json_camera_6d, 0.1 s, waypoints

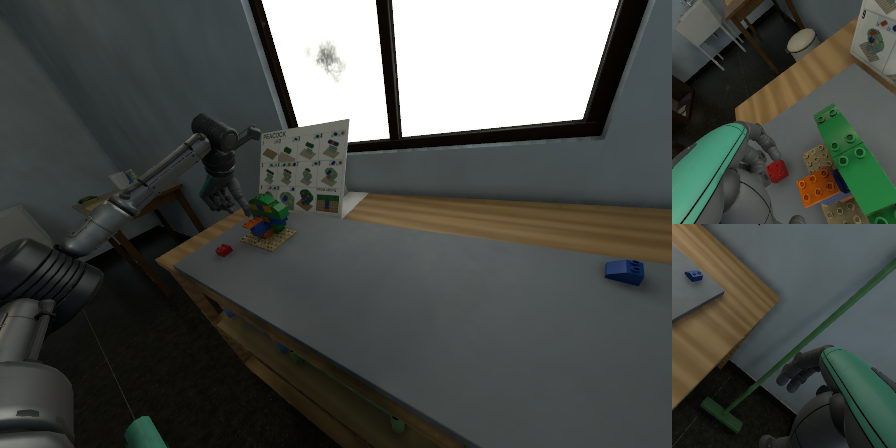R 498 80 -110, 23 84 50, 46 -54 70, 54, tips 15 12 124, 24 81 126, 7 81 125, -10 40 66, -21 39 59. L -257 -30 597, 27 82 50, 82 7 -56, 40, tips 14 -8 118, 15 -84 115, 6 -44 69, -10 -41 61, -22 -40 55. Base. Head 35 12. Camera 344, -22 -84 -50
{"right": {"position": [0.498, 0.080, -0.110], "rotation": [-0.859, -0.071, 0.508, 0.460, -0.543, 0.703], "gripper": 0.054, "thumb": [0.015, 0.012, 0.124], "index": [0.024, 0.081, 0.126], "middle": [0.007, 0.081, 0.125], "ring": [-0.010, 0.040, 0.066], "little": [-0.021, 0.039, 0.059]}, "left": {"position": [-0.257, -0.030, 0.597], "rotation": [0.498, -0.563, 0.660, 0.823, 0.065, -0.565], "gripper": 0.040, "thumb": [0.014, -0.008, 0.118], "index": [0.015, -0.084, 0.115], "middle": [0.006, -0.044, 0.069], "ring": [-0.010, -0.041, 0.061], "little": [-0.022, -0.040, 0.055]}, "base": [0.000, 0.000, 0.000], "head": [0.614, 0.206]}

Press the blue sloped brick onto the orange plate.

{"right": {"position": [0.498, 0.079, -0.109], "rotation": [-0.858, -0.074, 0.508, 0.462, -0.542, 0.702], "gripper": 0.054, "thumb": [0.015, 0.012, 0.124], "index": [0.024, 0.081, 0.125], "middle": [0.007, 0.082, 0.125], "ring": [-0.010, 0.040, 0.065], "little": [-0.021, 0.039, 0.058]}, "left": {"position": [-0.260, -0.032, 0.593], "rotation": [0.504, -0.557, 0.660, 0.822, 0.075, -0.564], "gripper": 0.040, "thumb": [0.014, -0.010, 0.115], "index": [0.015, -0.084, 0.116], "middle": [0.006, -0.044, 0.073], "ring": [-0.010, -0.039, 0.063], "little": [-0.021, -0.039, 0.058]}, "base": [0.000, -0.001, 0.000], "head": [0.607, 0.208]}
